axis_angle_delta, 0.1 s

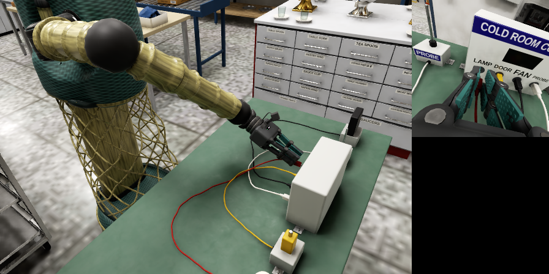R 899 7 937, 90 0 -44, 0 -100 0, 13. Camera 1130 -725 1583, -50 62 -60, 81 59 -6

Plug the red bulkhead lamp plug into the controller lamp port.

position: 1.0 0.0 -0.4; rotation: 0.28 -0.45 0.85 0.2; gripper: 0.0
